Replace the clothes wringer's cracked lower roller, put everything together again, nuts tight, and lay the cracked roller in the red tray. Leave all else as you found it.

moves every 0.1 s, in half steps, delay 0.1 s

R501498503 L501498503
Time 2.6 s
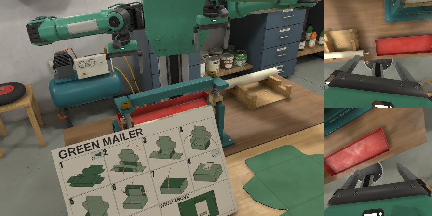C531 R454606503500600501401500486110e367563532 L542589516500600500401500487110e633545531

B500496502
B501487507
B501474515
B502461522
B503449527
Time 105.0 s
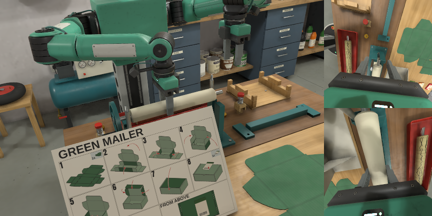C531 R494615441500600500463500593045e402557460 L552585467501600500537499407054e594546550

hold
hold
hold
R495490502 L495498502
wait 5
R497494501
R497508501
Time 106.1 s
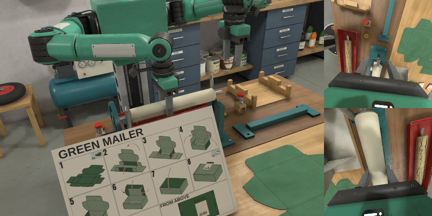C531 R493615441500600500463500593045e402557460 L552586467501600500537499407054e594546550

R497524501
R497534503
R497534503
R499536502
R499536502
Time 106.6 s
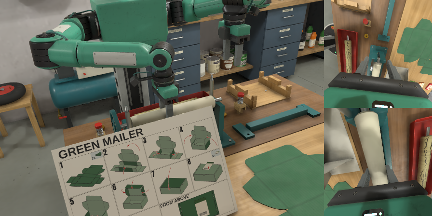C531 R493624440500600500463500593045e402563460 L552586467501600500537499407054e594546550

R499530504503500499500
R497518501
R499504502
hold
hold
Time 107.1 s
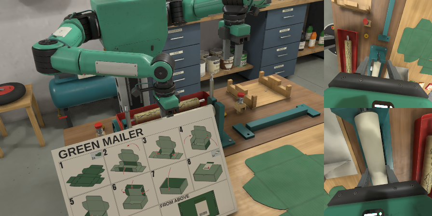C531 R493631440500600501463499593045e402566460 L552585468501600499537499407054e594546550

hold
hold
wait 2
R497504503500500500519
hold
R497502501
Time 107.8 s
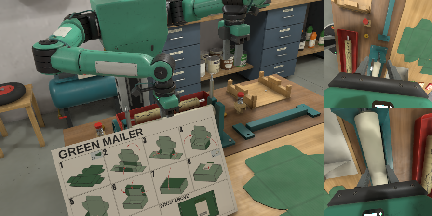C531 R493631441500600501463499593064e402566460 L552585468501600500537499407054e594546550

hold
R499484502
R499462502e504474501
R497436501e504464501
R497416503
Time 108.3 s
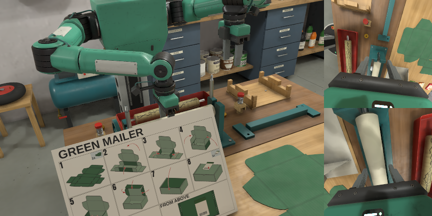C531 R493627440500600501463499593064e402561460 L552586467501600500537499407054e594546550

R491412505 L505498515
R484420507 L515498534
R465436512499500502490 L528500560
R440452522 L539504582
R416468527 L542520590500498500500
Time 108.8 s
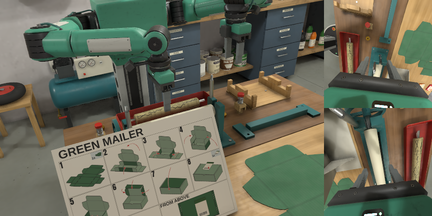C531 R488607442499600501463499593054e395553461 L556586476501600499537499407054e600548561

R404484531 L539540586
R400494532 L534564573e532530571
R400498532 L526582555502498501500
R400500532 L519594540
R400506532 L511600526
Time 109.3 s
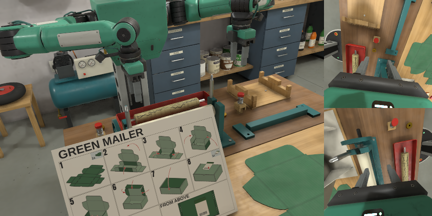C531 R463604450499600500463500593054e369553465 L566602495500600500539499408054e609557579

R401516532e406512532 L505602515
R403526533e411514536 L501598509
R411542530e422522536 L500584504500498500500
R426560525 L499562502
R444576517 L498536499e498506493
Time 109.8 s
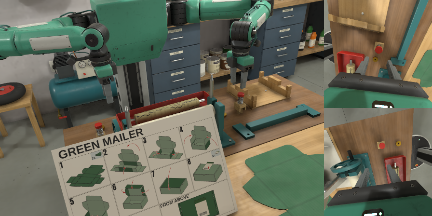C531 R439611458499600500463500593054e346558474 L567627498500600500539500408054e610566581

R466584510 L500514500e500500496
R484576507500498500500 L499500502
R494556504
R499534504
R499514502
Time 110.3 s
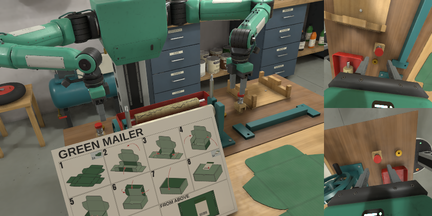C531 R432630460499600501462499592054e342565476 L567630498500600500539500408054e610566581

hold
hold
hold
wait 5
R502498501 L500500500
hold
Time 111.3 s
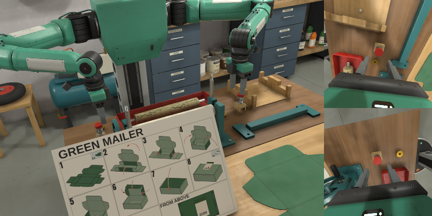C531 R432631460499600501462499592054e342565476 L567630497500600500539500408054e610566580

hold
R499500502
hold
R499502502 L499500502
R499518502 L501518503500502500500
R499536502 L501536503501504498500
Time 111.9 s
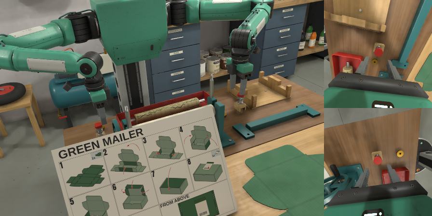C531 R433632460499600501462499592054e342566476 L567632497500600500539500408054e610567580

R501548503500498500500 L501548503
R501552503 L499552502
R499550504 L499550502
R499546502 L499546502
R499536502 L499536502e498508493
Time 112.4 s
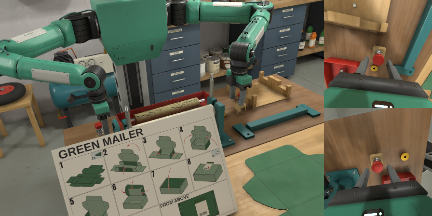C531 R433646460499600501461499592054e343572475 L567645497501600500538500407054e609572579

R499526502e506504496 L499526502
R497514501e508500497 L497512501
hold
hold
hold
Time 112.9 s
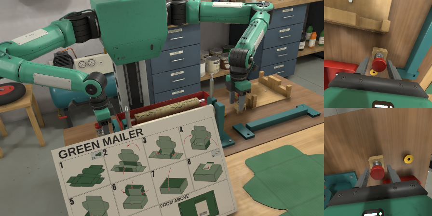C531 R433650460499600501461499592054e344572475 L567649498501600500537500407054e609572578

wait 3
R499498502500502500500
R501496503500504500460 L499498502497502501460
R501496503498502499460 L499498502497502501460
R499498502498500499460 L499498502500500500460
R497498501500500500490 L499498502500500500490
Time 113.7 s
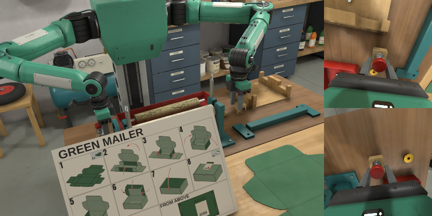C531 R433649460499600500462500593039e344572475 L567649498501600499537499407039e609572579

R499496502500500500490 L499496502500500500490
R499480502500500500490 L499480502500500500490
R499458502 L499458502
R499432502 L499432502
R499412504 L499414502
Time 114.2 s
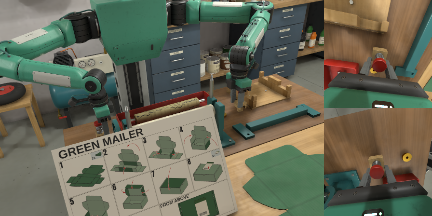C531 R433644460499600500462499593039e343570475 L567643498501600500537499407039e610570580

R499400504 L499400502
R497394501e501454503 L499394502
R500392500 L497390501e497460497
R503390499 L496390500
R506390496 L493390495
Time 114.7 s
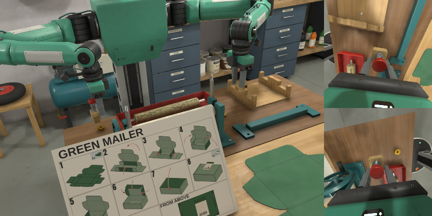C531 R433617460499600500463500593039e342558476 L567616497501600499537499407039e610560581

R509394493 L491396490
R517396485 L485396483
R526400478 L477398476
R538408468e553454480 L469406464e474452447
R550418460 L459418452
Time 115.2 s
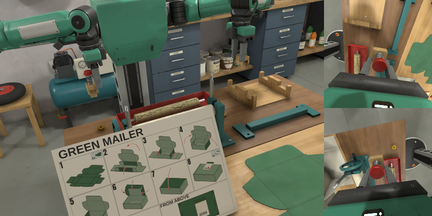C531 R438589456499600501462499593039e350548473 L563589493500600500537499407039e606550573

R562438447 L449436439
R571458440 L440454427
R578478434 L434476421
R578494434 L433490420
R570510442 L433496420e437484415
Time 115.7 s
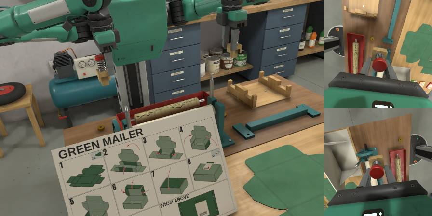C531 R456577440499600501463498593039e372542466 L548577474500600500537500407039e593542551

R556522451 L434498422
R533540470 L441508432
R516556487 L450524446
R505568498 L470540467
R499570502e498532493 L486554486
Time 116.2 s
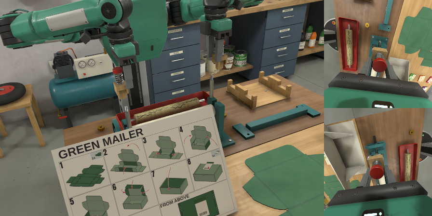C531 R467587430499600501462499593039e381547463 L533580456501600500537500407039e580543535

R499570504e498526495 L498564499
R501566503e500526496 L501568503
R499558502e502530494 L501570503
R499544502 L501568503
R499524502 L499556502
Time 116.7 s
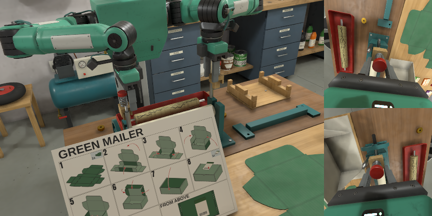C531 R466605430499600500463499593039e379554462 L533598455501600500537499407039e582552535

L499544504e500516496
L500524504e499506497
Le499506497
R499498504
hold
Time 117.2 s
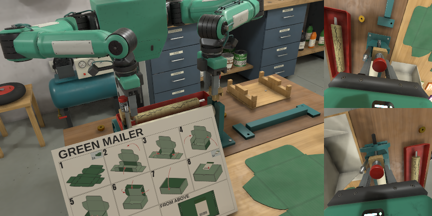C531 R466607430499600500463499593039e379554462 L533606455501600499537499407039e583554535

hold
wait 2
R498498499 L500498504
R497502497 L502500507
R496510499 L502510505
R499518502 L501518503
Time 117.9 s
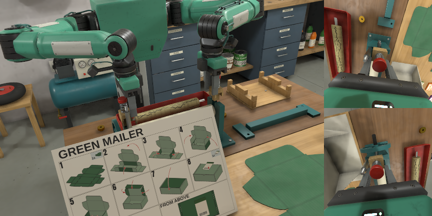C531 R466608430499600500462499593039e379555462 L533607456501600499537499407039e583554535

R499524502 L501524503
R499524502 L501524503
R499522502 L501524503
R501520503 L499520502
R499512502 L499512502
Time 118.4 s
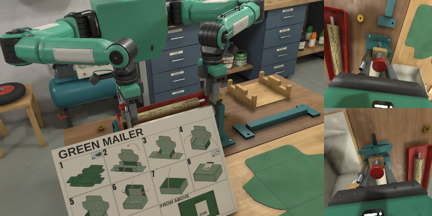C531 R466615430499600500462499593039e379558462 L533614456500600499537499407039e583558535

R499504502
hold
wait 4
R499500502500500500515 L499498502500500500515
hold
hold
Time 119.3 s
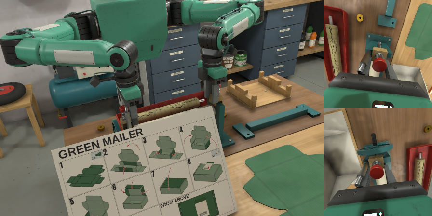C531 R466615430499600500462499593051e379558462 L533614455500600499537499407051e583558535

hold
R500486504 L497488503
R506468507 L493468502
R509452506 L489450500
R509446506 L492440499e485468490
